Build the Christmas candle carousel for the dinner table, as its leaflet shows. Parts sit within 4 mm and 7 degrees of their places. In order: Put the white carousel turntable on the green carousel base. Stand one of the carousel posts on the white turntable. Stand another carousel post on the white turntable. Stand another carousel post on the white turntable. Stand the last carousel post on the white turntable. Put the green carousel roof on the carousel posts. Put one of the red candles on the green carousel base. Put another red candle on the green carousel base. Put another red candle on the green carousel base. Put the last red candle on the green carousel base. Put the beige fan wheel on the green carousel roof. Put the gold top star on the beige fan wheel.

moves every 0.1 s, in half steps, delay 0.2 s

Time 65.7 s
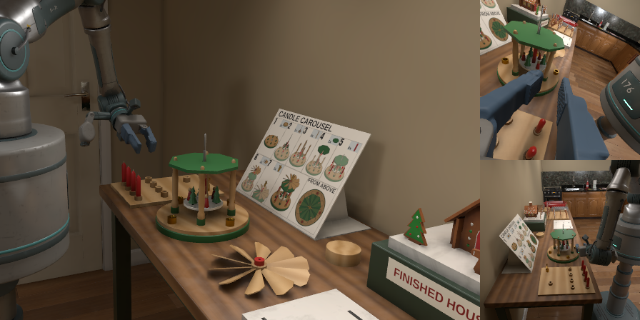C515 R433579575551535421417497445029e391470586

R494502502536532466500
R496504502534532466500
R496504502534534466500
R496504504534534466500
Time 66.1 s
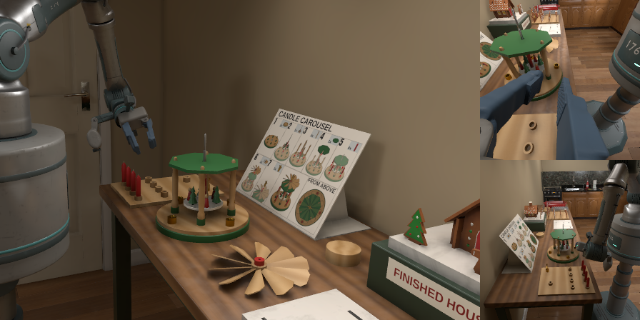C515 R432580576542544421410532470029e393467584

R496504502534534466500
R496504502534536464500
R496504502532536464500
R496506504532536466500
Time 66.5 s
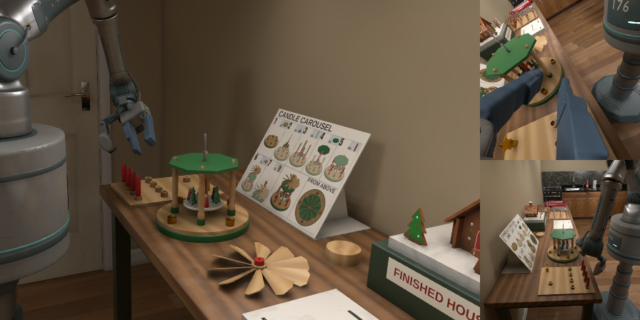C515 R431581577535553423419559504029e395464582

R496506504532536466500
R496506504532538466500
R496508504530538466500
R498508504530540468500
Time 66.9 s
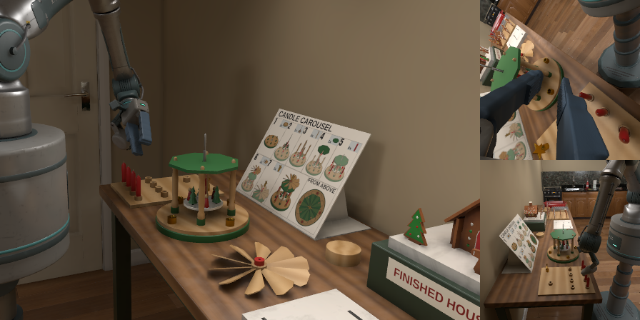C515 R430583578530562428443572539029e397460579

R498508504530540468500
R498508504530540468500
R496510504530540470500
R496510504530542470500
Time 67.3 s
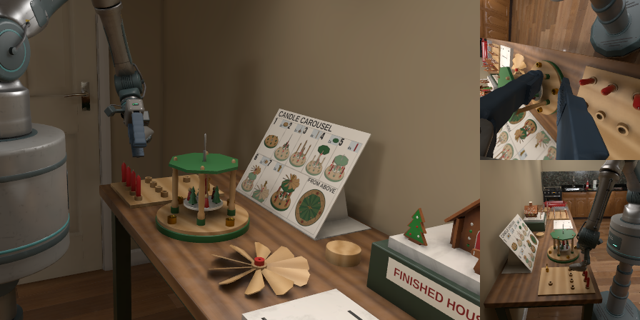C515 R430585580526571434477571567029e398457577

R498512504530542470500
R498512504530542472500
R498512504531544474500
R498514504531544476500
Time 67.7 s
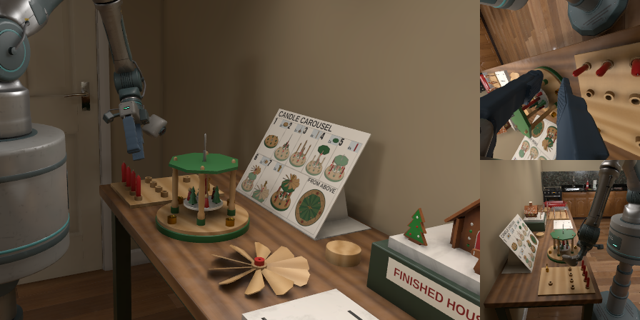C515 R429588581524579443515555582029e399454574

R500516504531544476500
R500516504531546476500
R500516502531546478500
R500518502533546480500
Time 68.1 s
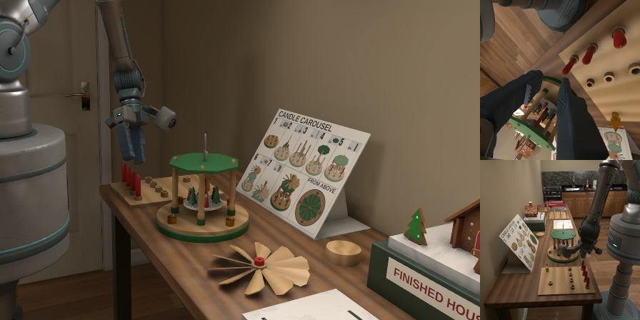C515 R429592583522586454551530581029e400451572

R502518500533548482500
R502514498525538488500
R500506498512518495500
hold
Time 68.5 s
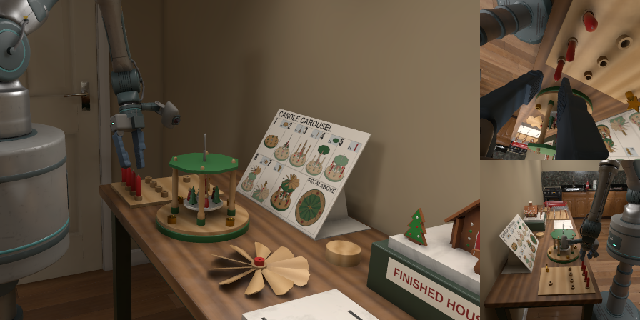C515 R429596584521592467579503561029e401449570

hold
hold
R508516494
R513536489
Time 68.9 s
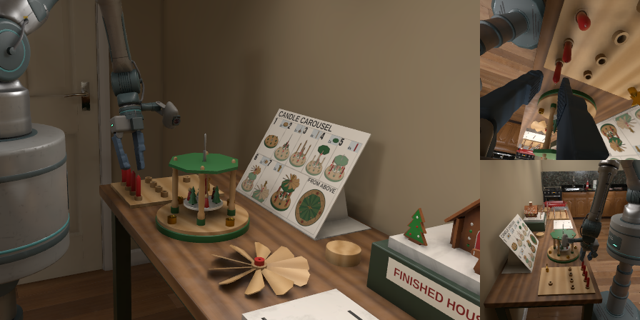C515 R429597584521593469581501558029e402449569

R513546485
R511544483502498498500
R503534482
R497522482
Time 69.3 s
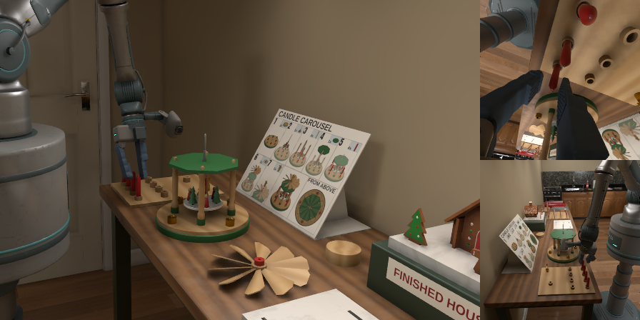C515 R432605582521593469581501558029e405454572

R497510490
hold
hold
R500496498500500500480
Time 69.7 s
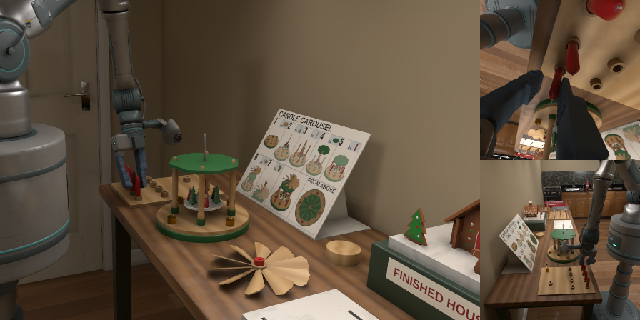C515 R431609580522593469581500559029e406458574

hold
hold
hold
R500498496
